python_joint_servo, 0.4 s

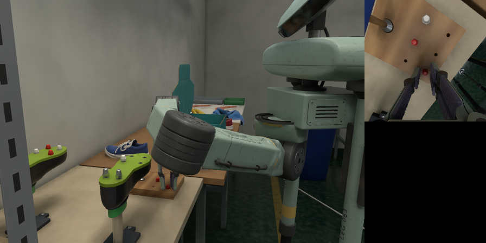R joints -41 106 76 134 69 89 -13, 510 -162 42, 0 0 -100, -99 -14 0, 21. Torso joints 577. Camera 568 680 420, -12 -97 -21, -99 12 0
arm.servo_j([-0.718, 1.846, 1.320, 2.344, 1.203, 1.549, -0.232])
arm.gripper.move(0.021)
torso.move(0.577)

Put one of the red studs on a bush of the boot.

arm.servo_j([-0.717, 1.846, 1.320, 2.341, 1.204, 1.549, -0.230])
arm.gripper.move(0.008)
